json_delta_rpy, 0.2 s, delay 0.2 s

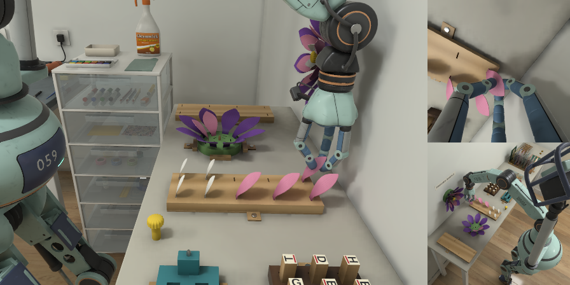R 624 28 63, 0 0 -100, 99 13 0, 4, tips 0 -13 146, 7 4 146, -8 5 146. Base. Camera 481 -534 365, -10 89 -44, 99 13 3

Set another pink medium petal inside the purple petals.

{"arm": {"position": {"x": 0.7, "y": 0.0, "z": 5.8}, "grip": 0.00}}
